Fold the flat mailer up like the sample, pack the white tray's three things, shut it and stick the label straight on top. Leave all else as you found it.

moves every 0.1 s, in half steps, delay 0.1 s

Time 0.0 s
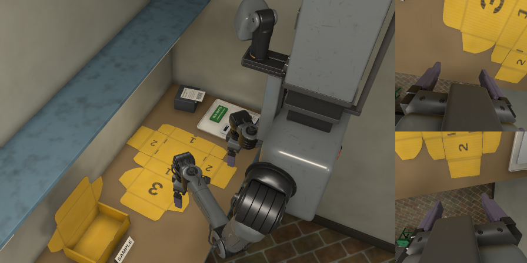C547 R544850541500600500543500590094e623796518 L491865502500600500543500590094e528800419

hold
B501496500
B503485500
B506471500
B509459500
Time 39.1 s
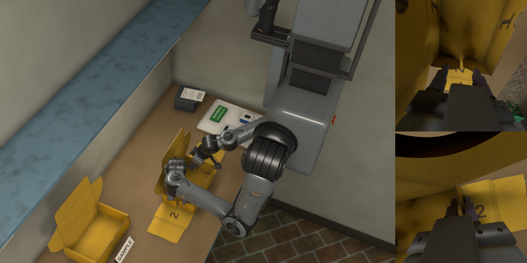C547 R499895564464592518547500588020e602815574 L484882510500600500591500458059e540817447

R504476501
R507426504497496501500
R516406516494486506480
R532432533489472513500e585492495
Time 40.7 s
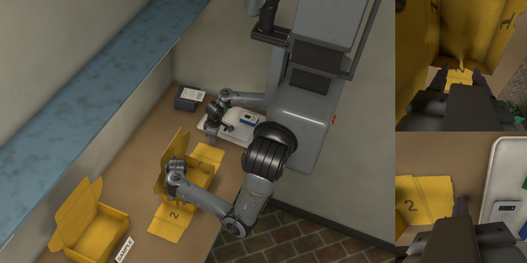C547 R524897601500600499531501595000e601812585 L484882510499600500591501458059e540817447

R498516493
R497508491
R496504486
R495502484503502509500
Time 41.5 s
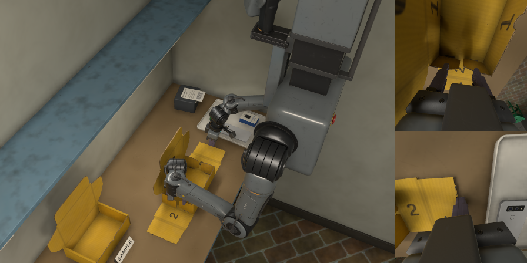C547 R523898598487599506535499594000e609811587 L484882510499600500590501457058e540817447

R499490491505506518500
R499490491506506521500
R497486491511508526500
R497478489503508524500
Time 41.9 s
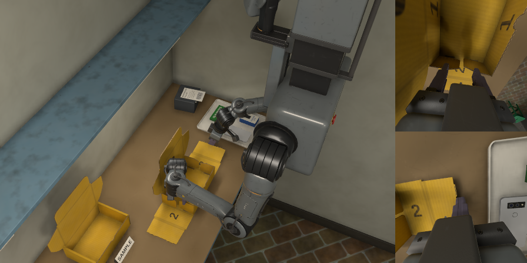C547 R523896598473595513541499591000e618809589 L484882509499600500590501457058e540817447

R498470485488508517500
R493460481477506514500
R489450474470502516500
R484440464466500516500e511500493
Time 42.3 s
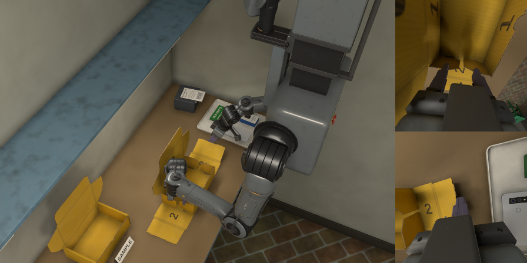C547 R522888595461592506545514588000e626807589 L484882510499600500591501457058e540817447

R481436454466500516540
R476440442468500515540
R472446430469500513540
R468462427476496511540
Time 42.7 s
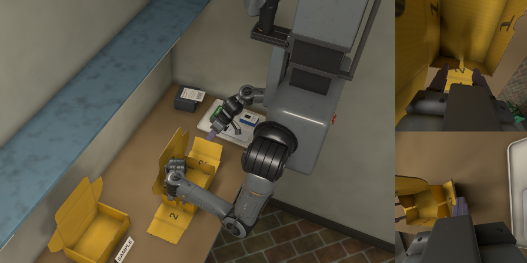C547 R517875585451586484542539582001e627807587 L484882510499600500591501458058e540817447

R467484431489494507540
R471514439497494503539
R476540449499498504530
R487540469
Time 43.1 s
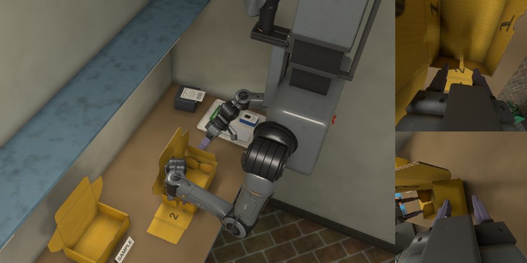C547 R510873571448582476537548580059e623810582 L484882510499600500591501458058e540817447

R498522487498500499500
R496512486501500498500
R487518469503500499492
R480518452508500496500
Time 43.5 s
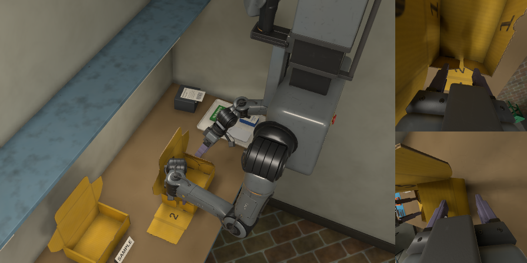C547 R508878567447581476537548580067e621812579 L484882510499600500591501458058e540817447

R477506447513500493500
R482500457512500495500
R494500479
hold
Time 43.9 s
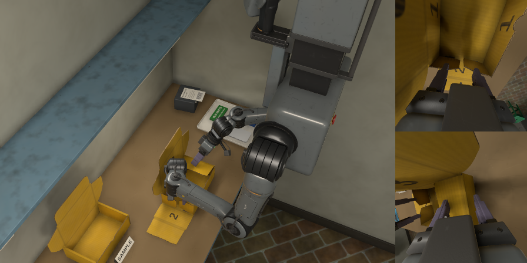C547 R504880558450584482539541583060e618814574 L484882509499600500591501458058e540817447

hold
hold
hold
R501510496515502498494
R500520494532504498492
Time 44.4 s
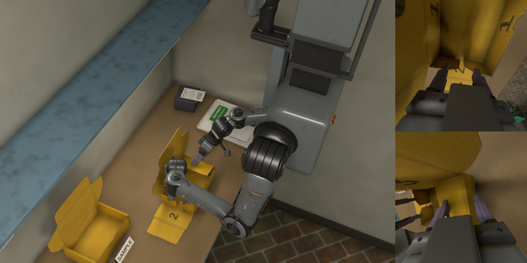C547 R504880558450585486539537584060e618814574 L484882509499600500591501458058e540817447

R500526494536504499500
R503530499536504499500
R506534502536502499500
R507536504536502499489
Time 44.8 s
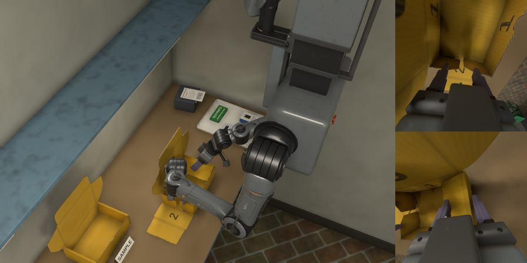C547 R503885557450586507542516589052e616813577 L484882509499600500591501458058e540817447

R508538507538502499500
R506536506534500500496
R506526508521500498500
R505518506509500499461
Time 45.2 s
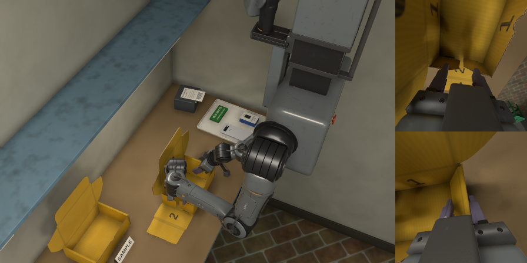C547 R505892558450582529542494591039e606814578 L484882509499600500591501458058e540817447

R504510508
R505510506
R506510506
R506508506
